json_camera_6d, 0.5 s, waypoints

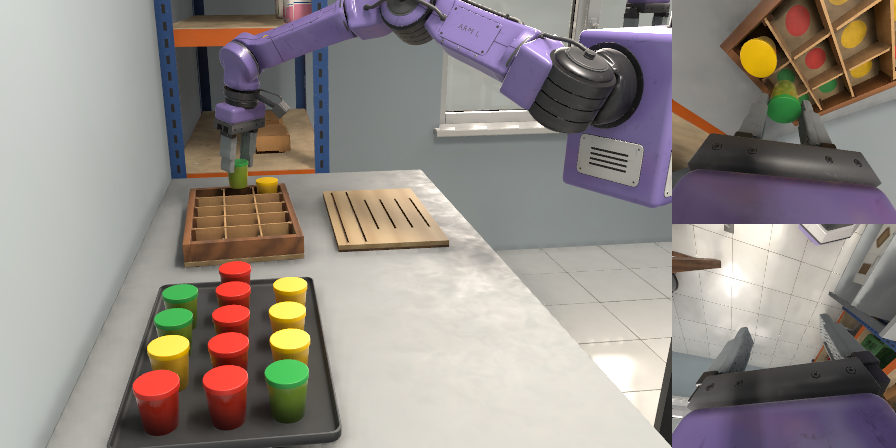R 710 -414 1468, 1 94 35, -84 19 -50, 94. L -199 -124 1272, -13 89 43, -57 29 -77, 44. Base. Camera 425, -1 -94 -35
{"right": {"position": [0.710, -0.414, 1.468], "rotation": [0.535, 0.289, -0.794, -0.845, 0.190, -0.500], "gripper": 0.094}, "left": {"position": [-0.199, -0.124, 1.272], "rotation": [0.809, 0.348, -0.474, -0.573, 0.285, -0.768], "gripper": 0.044}, "base": [0.000, 0.000, 0.000]}

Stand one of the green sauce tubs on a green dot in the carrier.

{"right": {"position": [0.710, -0.414, 1.468], "rotation": [0.535, 0.288, -0.794, -0.845, 0.190, -0.500], "gripper": 0.094}, "left": {"position": [-0.198, -0.083, 1.287], "rotation": [0.808, 0.346, -0.476, -0.575, 0.286, -0.767], "gripper": 0.056}, "base": [0.000, 0.000, 0.000]}
